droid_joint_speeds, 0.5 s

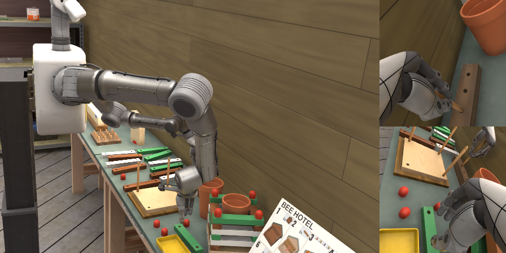R joints 84 65 -135 104 -135 -10 -151, 446 -294 114, 0 0 -100, 42 91 0, 35, tips 14 25 134, 25 76 135, 6 76 135, -11 77 131. L joints 33 26 -44 94 37 -61 7, 652 70 122, 0 0 -100, -71 71 -1, 0, tips 17 -40 134, 25 -55 134, 6 -58 135, -11 -52 132. Torso joints 893. Camera -37 -1546 926, 34 88 -33, 94 -34 7

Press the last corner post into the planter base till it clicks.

[0.00, 0.00, 0.00, 0.00, 0.00, 0.00, 0.00, 0.66, 0.000, 0.000, 0.000, 0.000, 0.000, 0.000, 0.000, 0.000, 0.000, 0.000, 0.000, 0.000, -0.20, -0.06, -0.11, 0.58, -0.35, -0.37, 0.36, 1.00, 0.000, -0.008, -0.002, -0.002, 0.003, -0.001, 0.000, 0.003, -0.002, 0.000, 0.000, 0.000, 0.000]
